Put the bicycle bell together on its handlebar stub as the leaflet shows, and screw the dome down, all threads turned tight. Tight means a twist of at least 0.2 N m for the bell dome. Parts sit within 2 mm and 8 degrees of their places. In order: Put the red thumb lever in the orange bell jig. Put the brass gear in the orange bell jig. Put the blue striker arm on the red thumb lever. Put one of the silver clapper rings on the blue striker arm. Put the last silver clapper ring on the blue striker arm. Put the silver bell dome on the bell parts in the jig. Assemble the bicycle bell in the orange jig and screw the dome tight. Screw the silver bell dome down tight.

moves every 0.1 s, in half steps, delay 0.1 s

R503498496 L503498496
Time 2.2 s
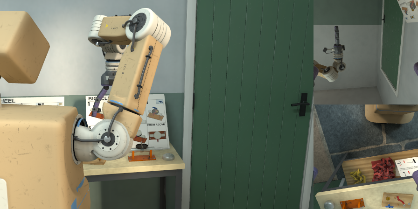C512 R465561498500600500400500504126t500426646i500574647e494494449 L342549506595507529471504596126t500575646i500426647e267582444

R503496496 L503494496
R501488497e503496510 L503488496e499488498
R501478497e505490515 L501478497e498476496
R503470496e506480517 L501468497e498466496
R504462498e503470512 L503460496e498458496
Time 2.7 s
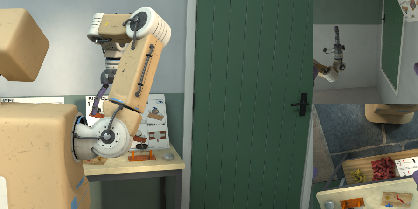C512 R465558498500600500400500504126t500426646i500574647e495491451 L342546506595507529471504596126t500575646i500426647e266578444

R504454498e497460508 L503452496e498450496
R501446497e492454502 L503444496e497446499
R501440497e488450497 L501440497e496442502
R501446497e491452500 L503446496e497446499
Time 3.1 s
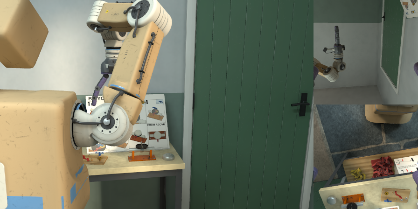C512 R465548498500600500400500504126t500426646i500574647e494482451 L342535506595507529471504596126t500575646i500426647e266567443

R503452496e496456502 L503450496e499450498
R503454496e496454502 L503450496e499450498
R504452498e496454502 L503452496e499452498
R503454496e496456502 L503452496e499452498
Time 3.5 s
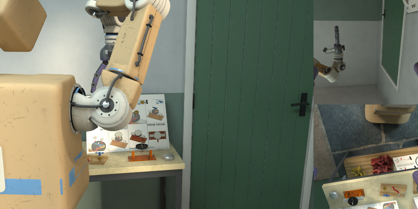C512 R465537498500600500400500504126t500426646i500574647e493472451 L342525506595507529471504596126t500575646i500426647e266557443

R501456497e499458503 L503454496e500454500
R501454497e497456504 L501454497e500452500
R504454498e496456502 L501454497e499452498
R504452498e496456500 L503450496e497450499
